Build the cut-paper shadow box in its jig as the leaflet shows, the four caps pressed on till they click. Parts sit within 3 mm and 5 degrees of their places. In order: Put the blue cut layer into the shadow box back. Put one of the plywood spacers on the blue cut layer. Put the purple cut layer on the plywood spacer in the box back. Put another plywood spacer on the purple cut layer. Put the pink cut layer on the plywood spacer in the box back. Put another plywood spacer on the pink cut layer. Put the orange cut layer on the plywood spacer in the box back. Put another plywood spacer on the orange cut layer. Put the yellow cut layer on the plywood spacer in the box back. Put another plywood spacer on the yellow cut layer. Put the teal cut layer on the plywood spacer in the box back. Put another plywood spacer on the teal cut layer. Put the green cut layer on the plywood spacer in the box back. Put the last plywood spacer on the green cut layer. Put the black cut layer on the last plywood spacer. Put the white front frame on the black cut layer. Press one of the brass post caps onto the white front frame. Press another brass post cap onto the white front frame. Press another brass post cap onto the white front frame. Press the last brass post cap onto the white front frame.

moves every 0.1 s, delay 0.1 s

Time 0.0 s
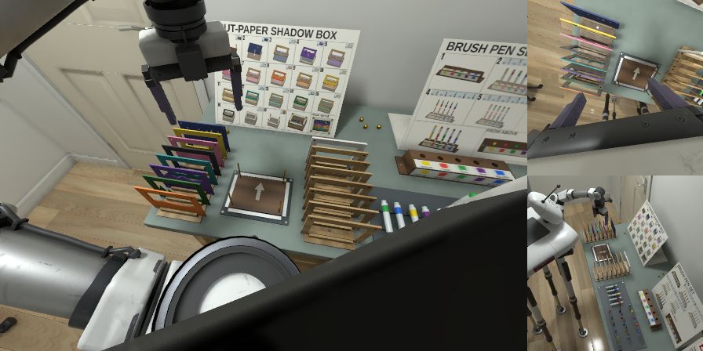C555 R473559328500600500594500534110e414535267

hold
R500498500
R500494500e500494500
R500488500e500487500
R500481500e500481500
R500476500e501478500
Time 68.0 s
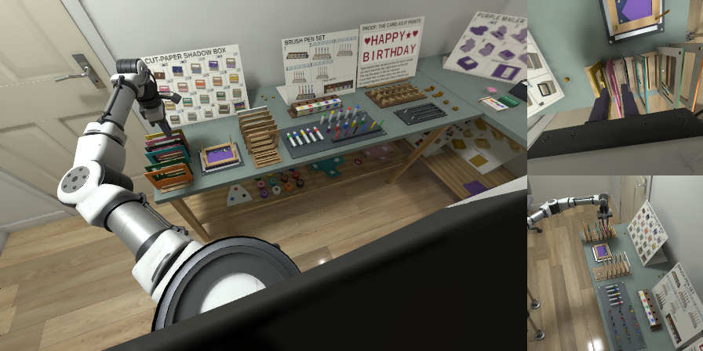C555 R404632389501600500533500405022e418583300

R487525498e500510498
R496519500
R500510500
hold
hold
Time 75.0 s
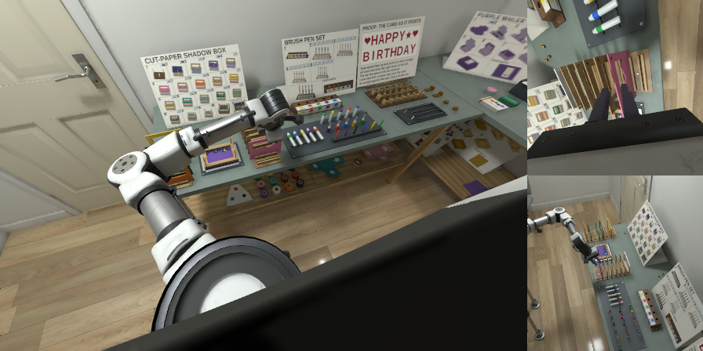C555 R504630386494586551526551418022e429590312

R504505498534498510500
R501510500533495512500e509515505
R499513501533494513500e516516511
R498513501532493514500e522518515
R498512499531493513500e525519516
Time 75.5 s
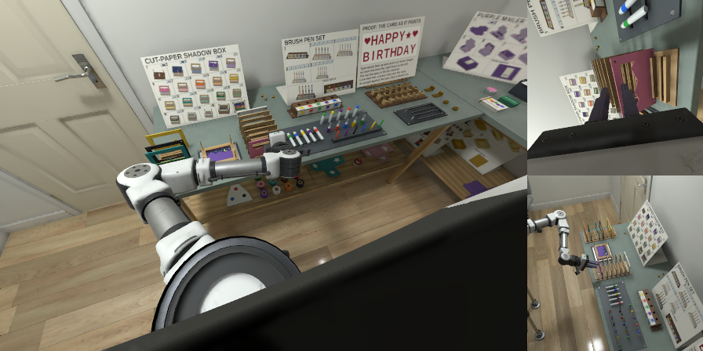C555 R505633385479540589514591462022e430598312

R499509498525494510500
R500506498518496507500e516518506
R500503499509497504500e508514501
hold
hold
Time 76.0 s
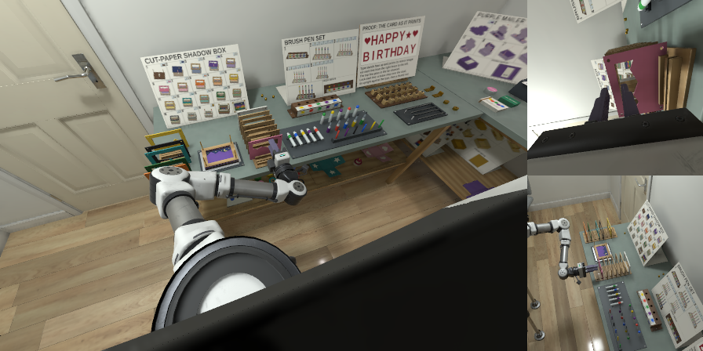C555 R505638385468501595501600500022e439607317

R493499503500500500500e493505491
R486499505e487509484
R481499507501500501500e485505484
R482499507e487497490
R484498506
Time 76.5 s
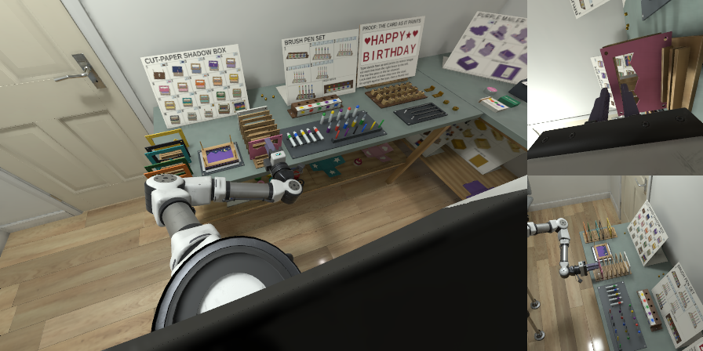C555 R501637386468500595500600500022e436609312

R486499505
R491499503
hold
hold
R500500500
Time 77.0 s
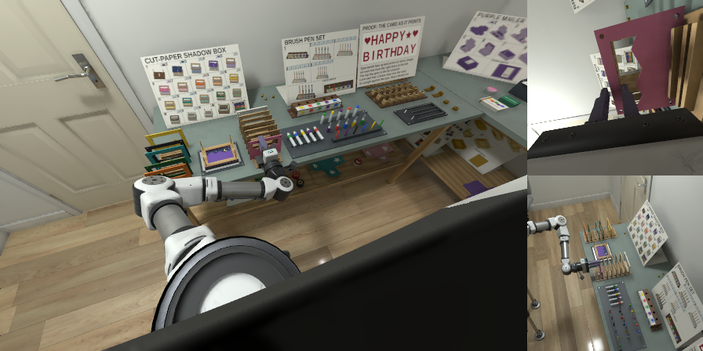C555 R495637388468499595500600501022e432607310

R500500500500500500478
hold
hold
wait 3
R500498500
R499488500499500500500
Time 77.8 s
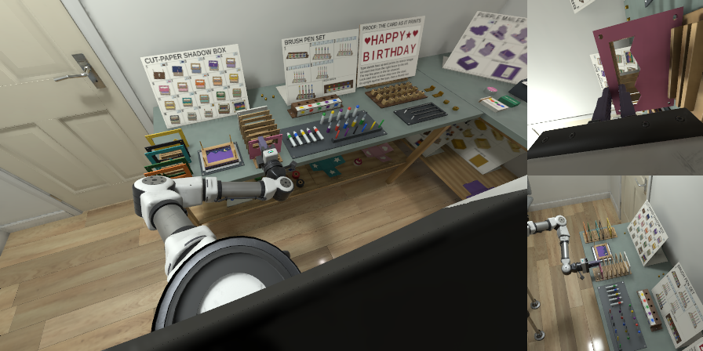C555 R495637388468499595500600501015e432607310

R497478500496500499500
R491473500487500496500
R486474499477500492500e477475485
R481475498470500489500e476472482
R480477496467500489500e479470484
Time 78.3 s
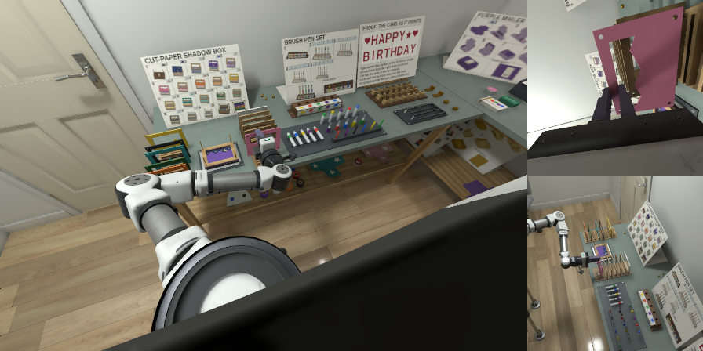C555 R491627388468518593505598483015e426600306

R477482497466501488500
R475489498466501488500
R469499500465500488500
R465508501465500488500
R459519504465500488500
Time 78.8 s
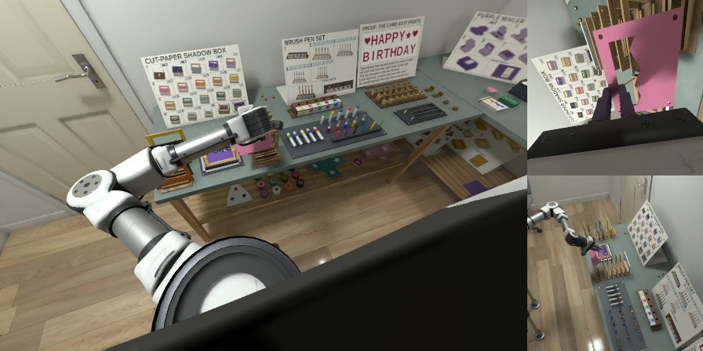C555 R479620387477572565523569432015e418588299

R454529506466500488500
R453535507468500488500
R457535506471500490500
R467527504478500493500
R478518502485500496500
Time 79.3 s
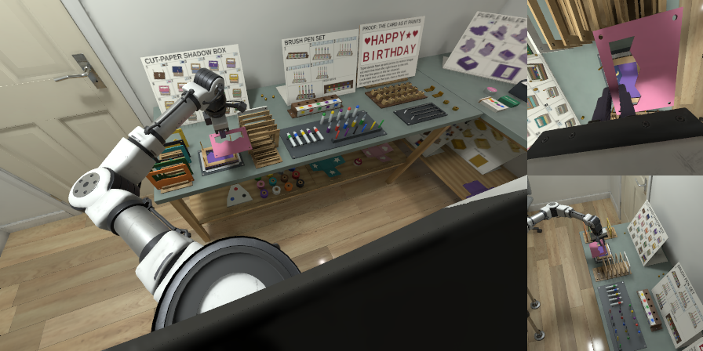C555 R455635390497599510532510406015e421588303

R488509501493500498500
hold
hold
hold
R490506506
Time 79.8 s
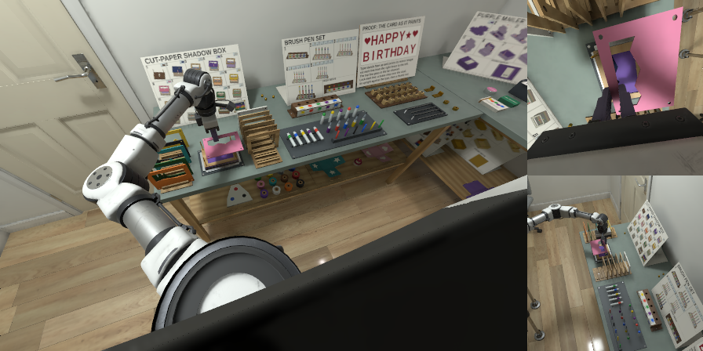C555 R451638391500600500532500405015e422589305

R482511512
R480513513
R485511509
R491511505e501499502
R497512502e501503501
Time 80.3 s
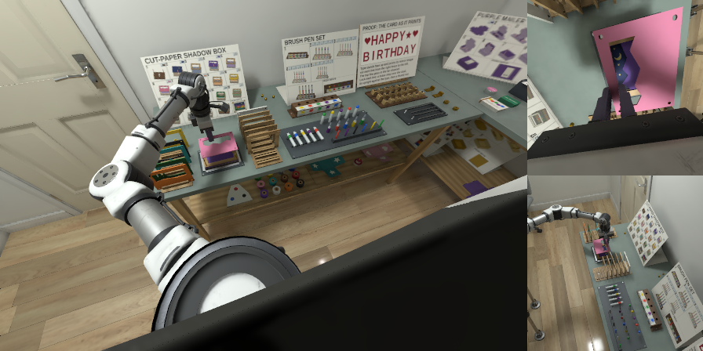C555 R444643395501600500532500405015e424590307

R500517501e501507499
R500524500
R500527500
R500525500
R500516500
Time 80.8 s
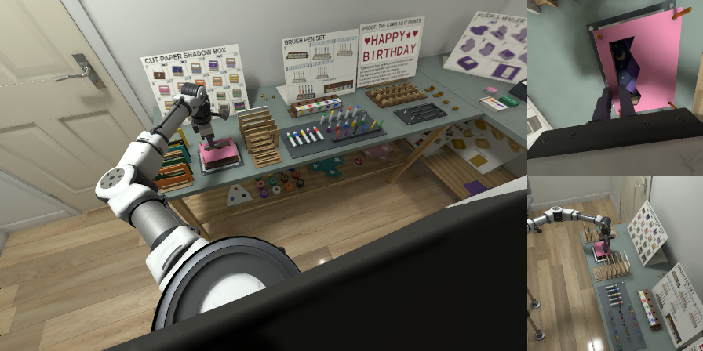C555 R443654395500600500532500405015e425595307

hold
hold
R500501500500500500510
R500501500500500500507
hold
hold
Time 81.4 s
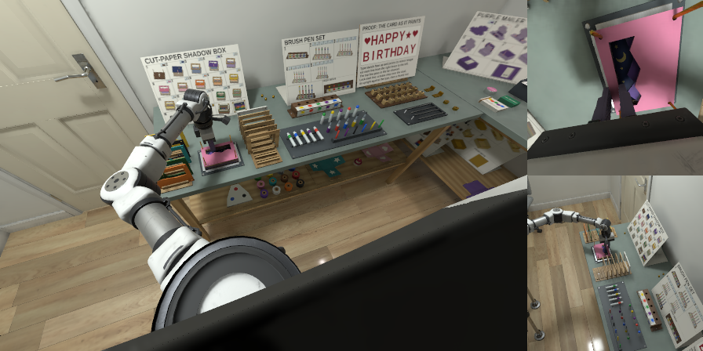C555 R443656396500600501532501405015e425596307

hold
hold
R501498500
R501486500
R502471499501500501500
R510457497507500502500e488481491
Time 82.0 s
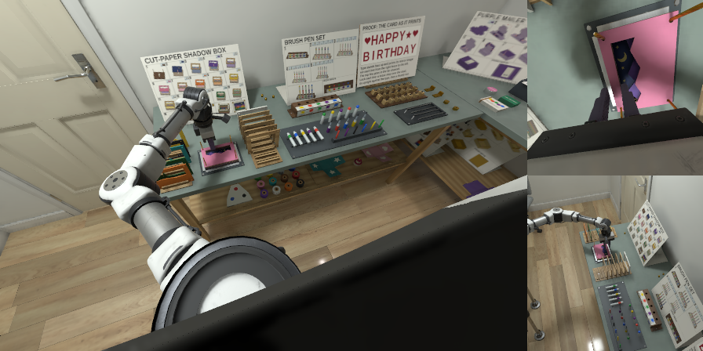C555 R443653395500600501532501405022e425595306

R522453494514500504500
R535460491522500508500
R546471488529499510500
R554476486533500511500
R556476485534500511500
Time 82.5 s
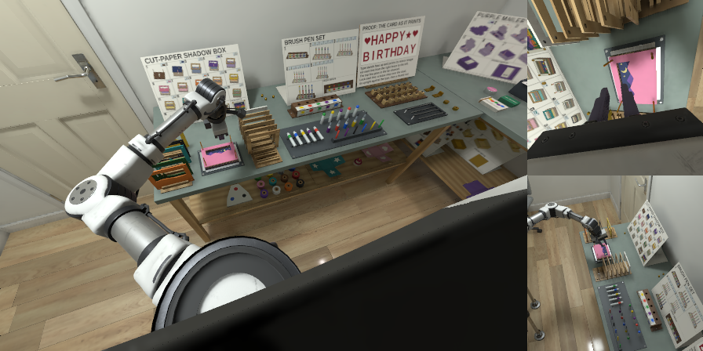C555 R459634391487593535530537412022e417590297

R556477486534500511500
R554480487535500511500
R550491492535500511500e516513520
R545504499535500512500
R538518507534500512500
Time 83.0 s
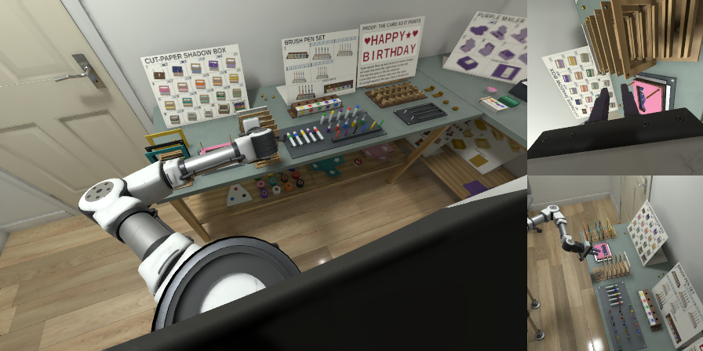C555 R485626386472551581517586452022e419595298

R533528511533500511500
R525528514528500510500e533526525
R517523515522500508500e528519520
R506512519513500504500e516508512
R498505521
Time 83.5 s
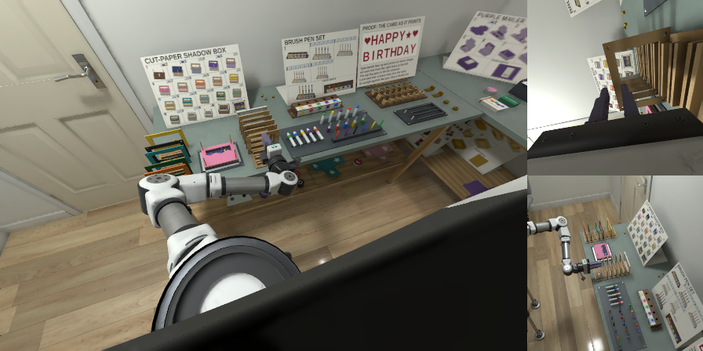C555 R499637392468502595501600498022e434607311

R495499516501500500500
hold
hold
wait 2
R500500501500500501500
R500500502500500502500
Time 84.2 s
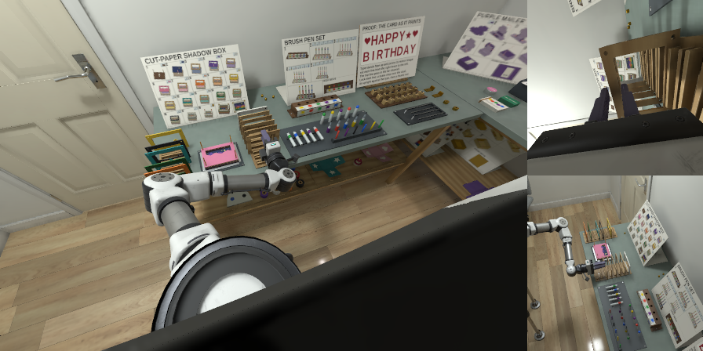C555 R498637397468500595501600500022e436608313

hold
hold
hold
R500501500500500500478
hold
hold
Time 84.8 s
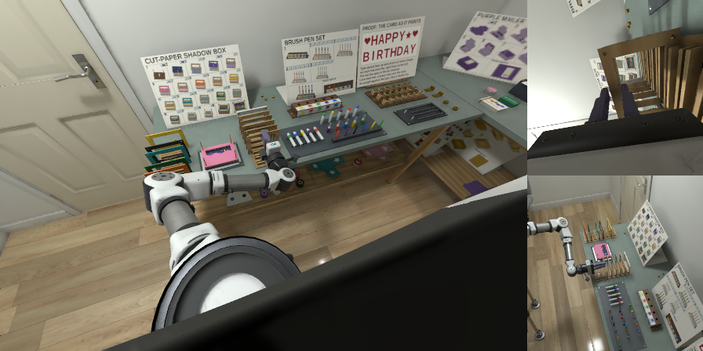C555 R497638398468500595499600500022e436608313

hold
hold
hold
R500494499499501500500
R500482499498501499500
R496474499492501497500
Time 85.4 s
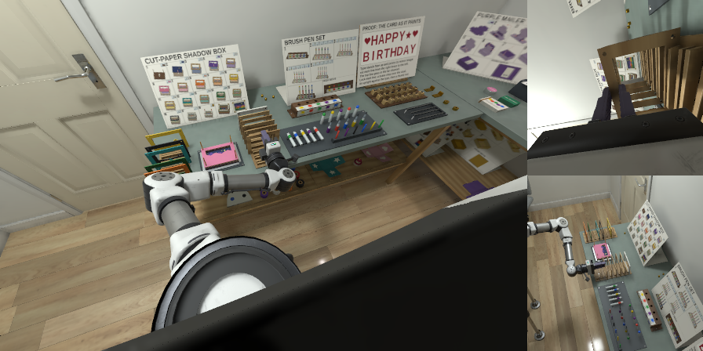C555 R498637398468500595499600500015e436607313

R490473497481502495500e478473490
R484474495473504493500e472466484
R482474494468505491500e473463482
R481478493466504490500e475463482
R479483493465504490500e482467485
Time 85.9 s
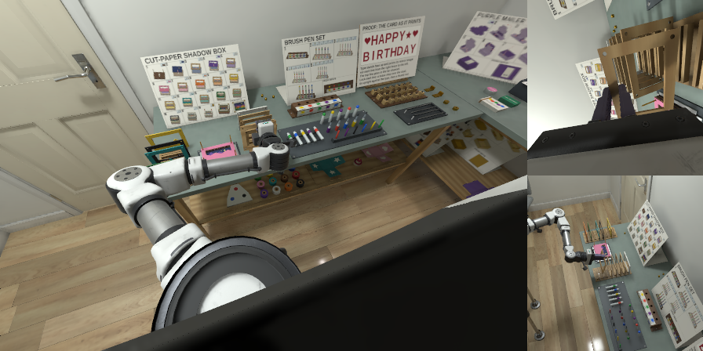C555 R492624396474535590508594466015e425594307

R475493493465503490500e486473487
R470503495464501489500
R463514497464499489500
R457525499465497489500
R454532499466496490500
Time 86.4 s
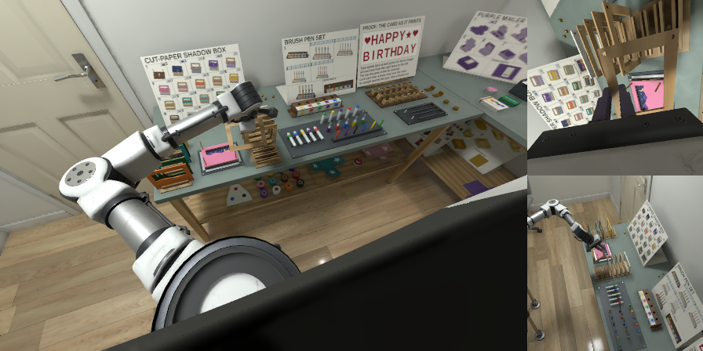C555 R475623393489588547522548415015e419581302

R454535499468495491500
R461531498474495493500
R472524498481497495500
R483514498489498498500
R493505499495499500500
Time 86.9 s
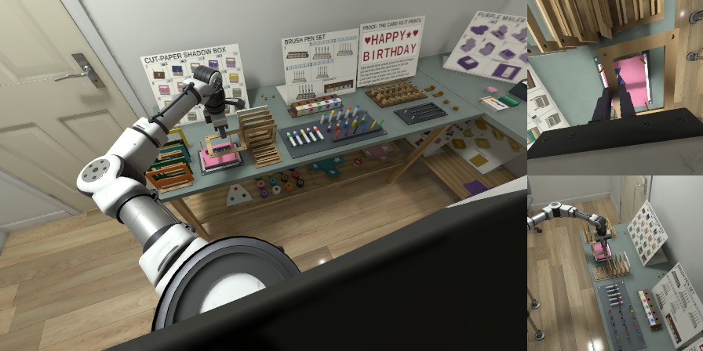C555 R457636392500600504531504405015e423585306

hold
R500499500500500500500
hold
R495503504e500496500
R486507510e502498502
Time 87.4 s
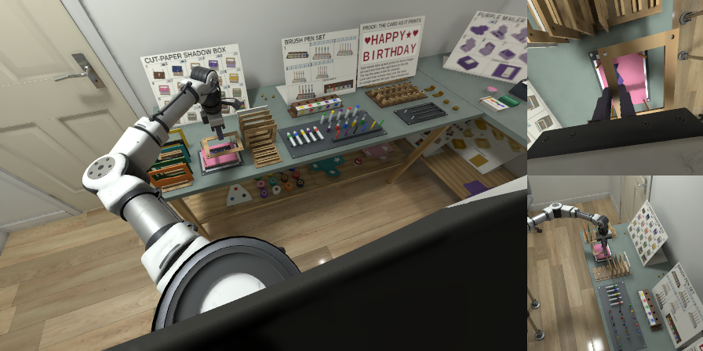C555 R455637392500600500532500405015e423585308

R481510513
R483512511500500499500
R489511507
R494511503
R499515501
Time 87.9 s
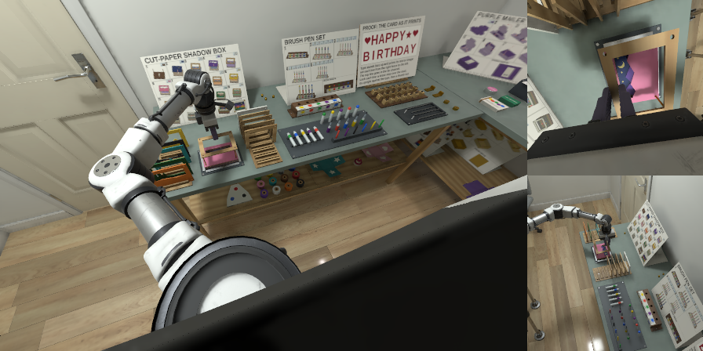C555 R448643397501600500532499405015e425586309

R500521500
R500525500
R500526500
R500521500e502508500
R500511500
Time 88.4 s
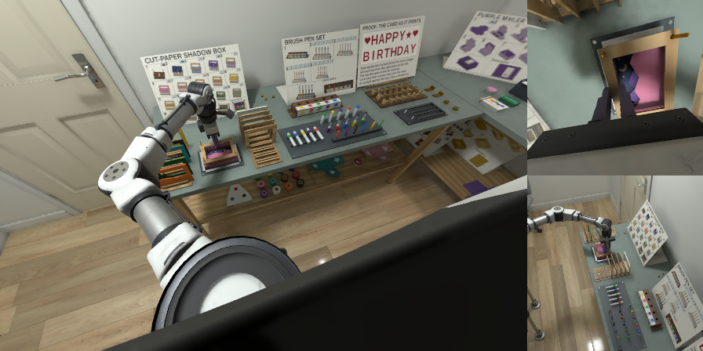C555 R448653397501600500532499405015e426592309

hold
hold
R500501500500500500510
R500501500500500500507
hold
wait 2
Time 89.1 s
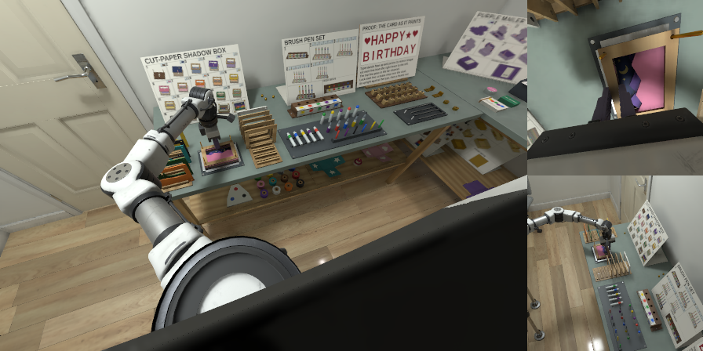C555 R448656397501600500532500405022e426592309

hold
R500497500
R500485500
R500472499501500501500
R497461492507499505500
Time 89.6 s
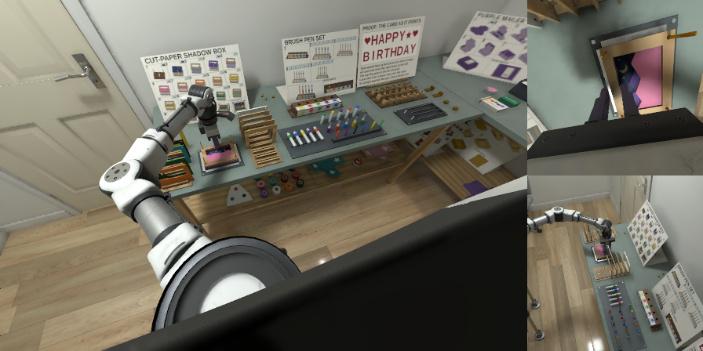C555 R448650397501600501532500405022e425590309

R492458484514498510500e472480467
R486467475521496514500e465483452
R484478470526495518500
R484485466529495519500
R485484465529495520500
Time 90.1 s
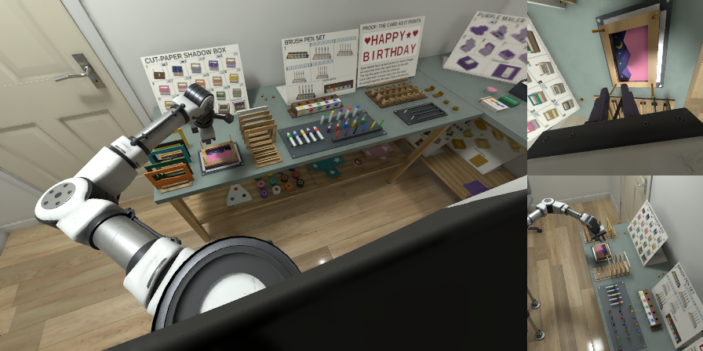C555 R442636386477592532533538414022e413584292

R485483464529495519500
R485482464529495520500
R485482463529495520500
R485482462529495520500e496512457
R485482461530495520500e498512458
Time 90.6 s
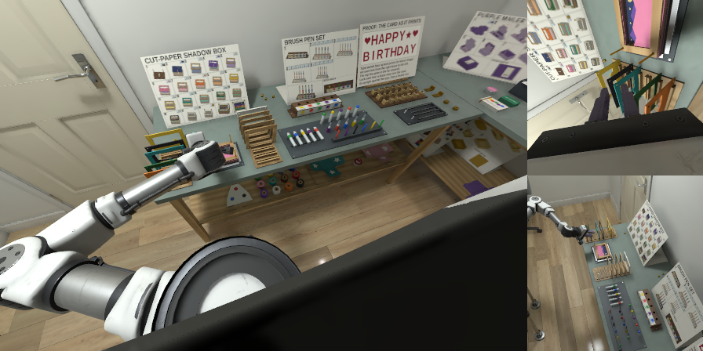C555 R435627367447552567517584448022e405587264

R483484461530496519500e500512456
R478496462530503515500e503507442
R473511464527511510500e507499430
R472528474517519503500e508486435
R475537486507522497500e507480454
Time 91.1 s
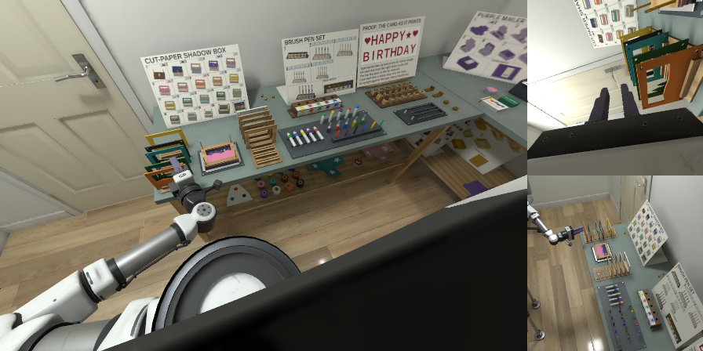C555 R425626348445500584494600497022e406591237

R480535495501519495500e504483475
R486525498499514496500
R493513500
hold
hold
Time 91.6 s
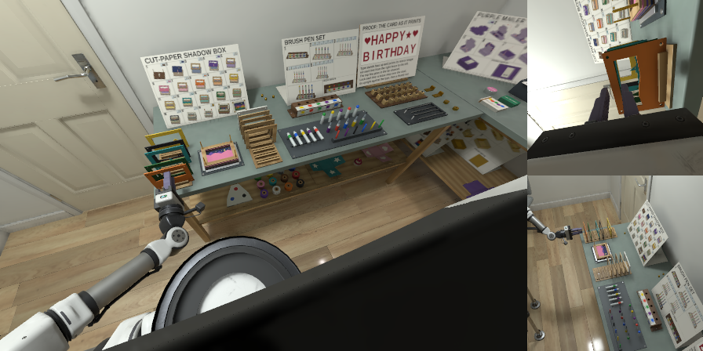C555 R418638346468500595500600500022e408584223

R499500500500500500500
hold
hold
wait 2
R495499506
R490498512
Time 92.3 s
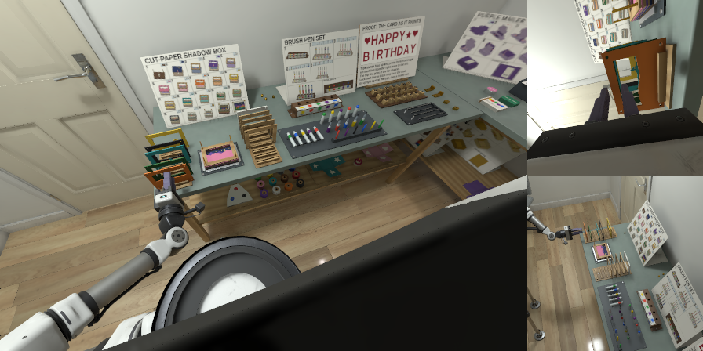C555 R417638346468500595500600500022e408584223

R487498515499500499500
R488499513
R493499508
hold
hold
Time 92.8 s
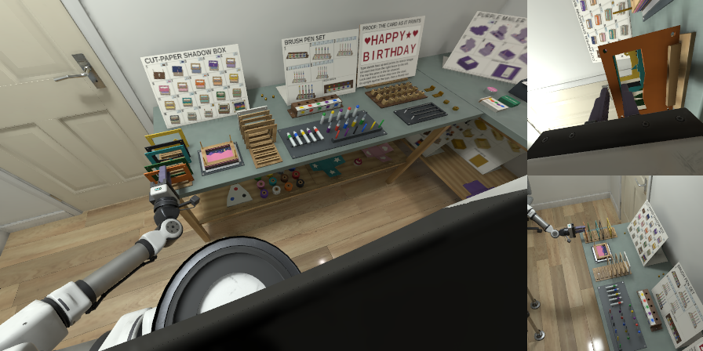C555 R412637352468501595501600500022e407584227

hold
hold
hold
R499500499
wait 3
R500500500500500500478
hold
hold
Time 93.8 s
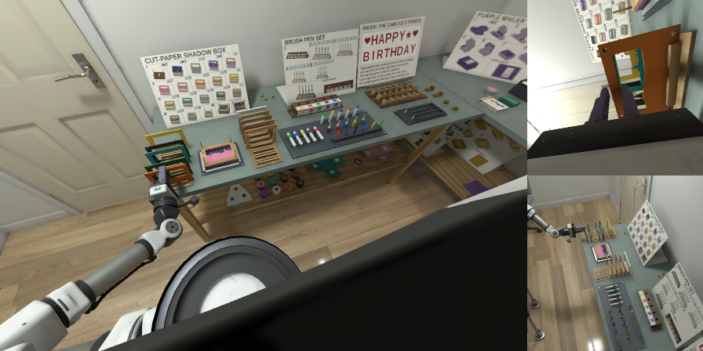C555 R412637352468501595501600499022e407584227

hold
hold
hold
R501494500
R501483501499499501500
R504475503495495501500
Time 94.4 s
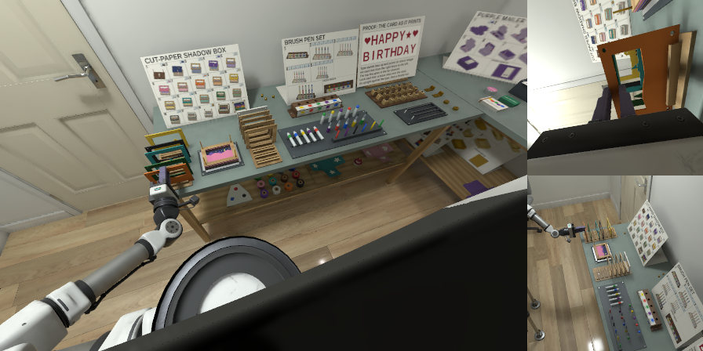C555 R412636351468501595501600499015e407583227

R509473506489488501500
R514475509484481501500e492462547
R517478510479477501500
R518480510477476501500
R519480510475476501500
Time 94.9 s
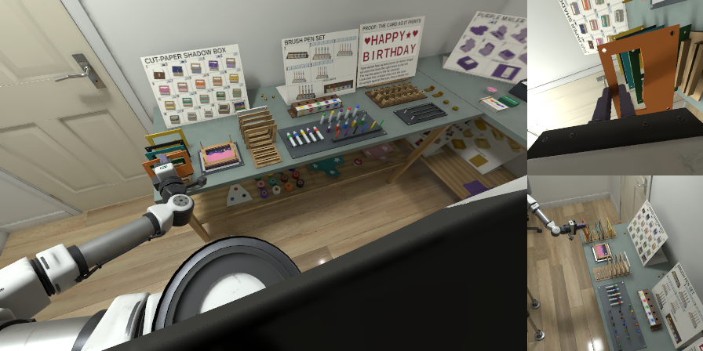C555 R416624355447519583502598479015e404567242

R520483514473478498500
R523490520471482494500
R526499526471489488500
R528509531474498481500
R530517533477504476500
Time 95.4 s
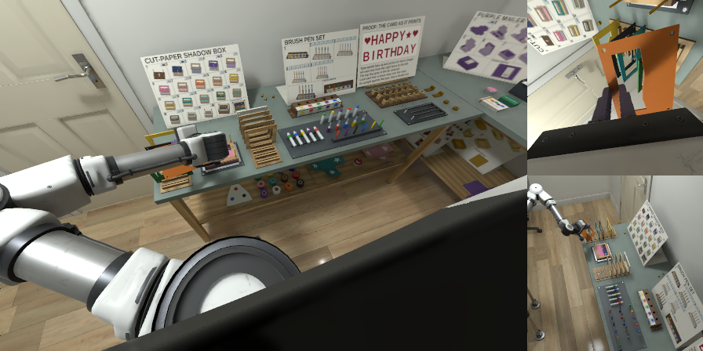C555 R427618363428554544520577439015e408559276

R530522534479508474500
R531525534480509473500
R531526534481509472500e511523529
R531526532482509473500
R530524529483509475500
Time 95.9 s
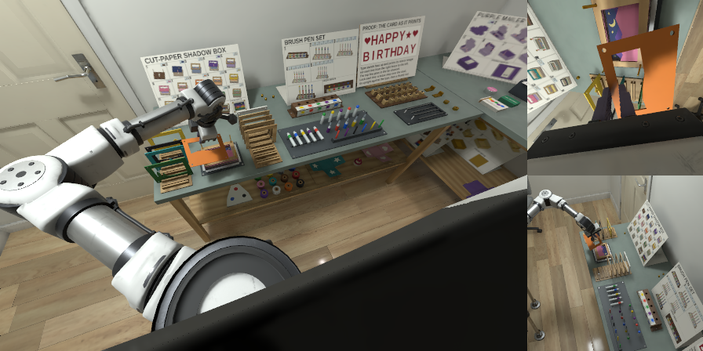C555 R442629380466592521537534413015e413568292

R526522524485507479500
R519515518490505485500
R512509510494503491500
R506503504498502496500
R502501501
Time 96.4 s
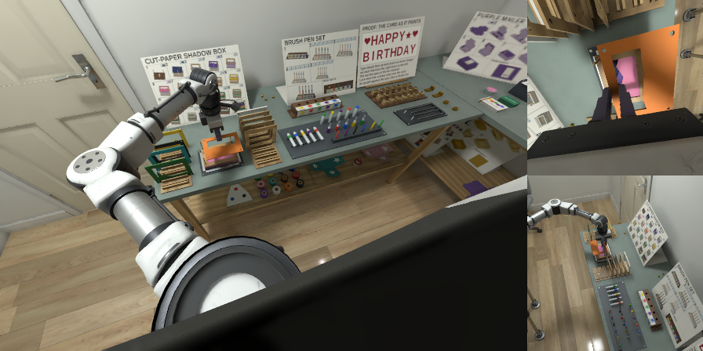C555 R454638391499600501533501406015e422579307

R499500500500500500500
hold
hold
R491505505
R482509510
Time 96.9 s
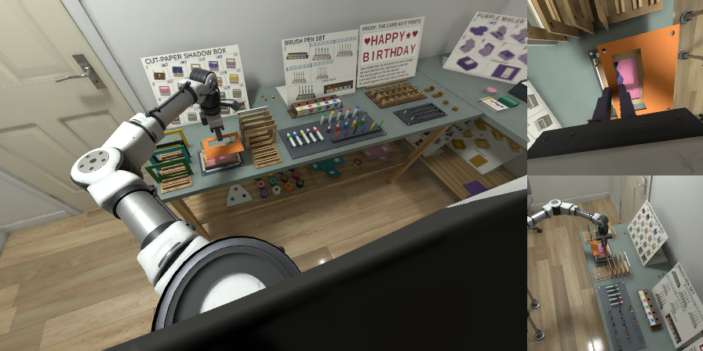C555 R454639392500600500532500405015e422580307

R480511512
R484510509
R491510505e502502503
R497512502e501501502
R500516501
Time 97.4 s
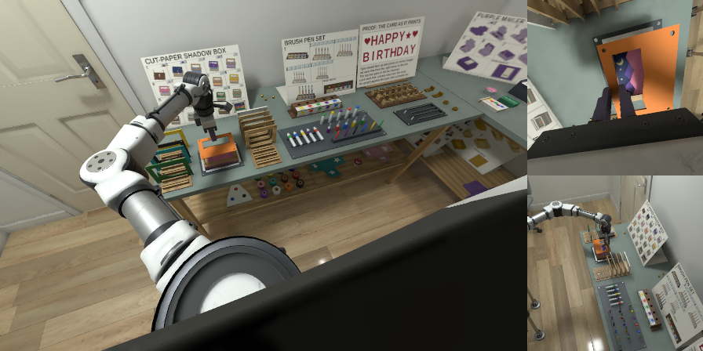C555 R447643396500600500532500405015e424582309

R500521500
R500524500
R500524500
R500516500
hold
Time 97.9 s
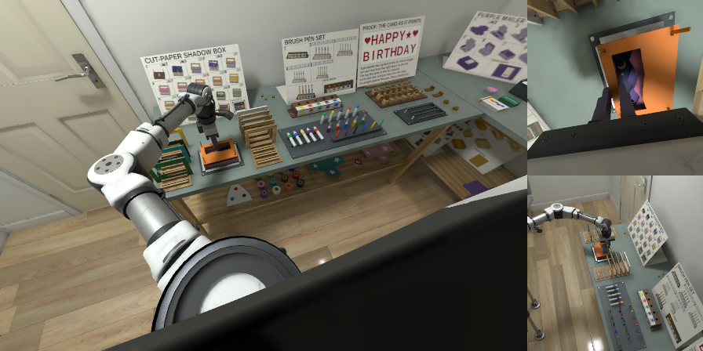C555 R447653396500600500532500405015e425586309

hold
hold
R500501499500500500510
R500501499500500500507
hold
hold
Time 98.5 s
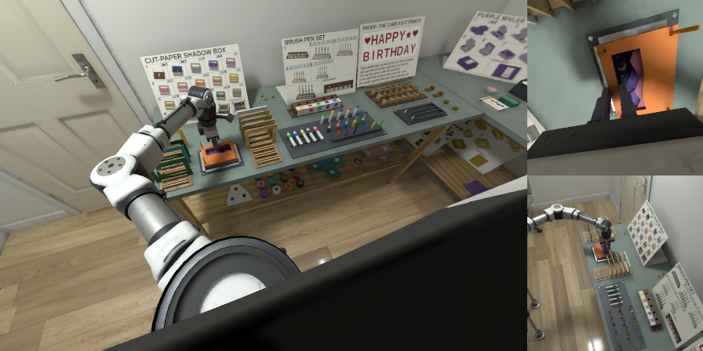C555 R447655396500600500532500405024e425587309

R500492501
R500477500
R507464500505501501500e492480493
R517457498513502504500
R530459497522502506500
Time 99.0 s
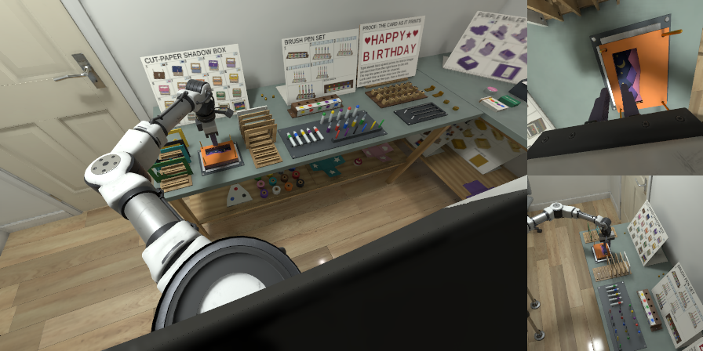C555 R447647396499600502532502405022e423583308

R540467495529503508500
R546474494533504509500
R549476494535504509500
R549477494535504509500
R548480495535503509500
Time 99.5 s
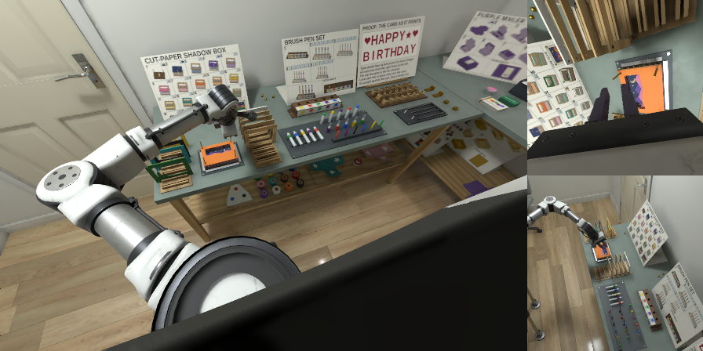C555 R467631394487585550523552418022e415578296

R544489498535501509500
R541500502535499509500e518532522
R536514507534497510500
R531525511534494510500
R524529513531493508500
